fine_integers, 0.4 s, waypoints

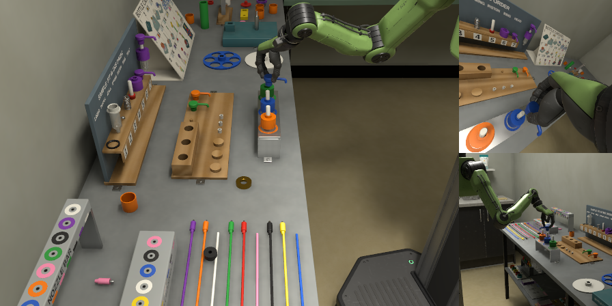R 444 -383 203, 0 0 -100, 45 -89 0, 23, tips 16 26 124, 24 64 125, 7 65 126, -10 43 56. Base. Camera 765 765 857, -13 -77 -62, -98 19 -3
44375,-38339,20273,-30561,-7208,54,2339,1569,2598,12433,2399,6391,12538,656,6482,12560,-990,4291,5578,0,0,0

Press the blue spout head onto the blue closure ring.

44862,-37757,18729,-30214,-8686,257,692,1969,6016,11028,2098,4492,11890,556,4883,11860,-987,4253,5599,-2,0,-3
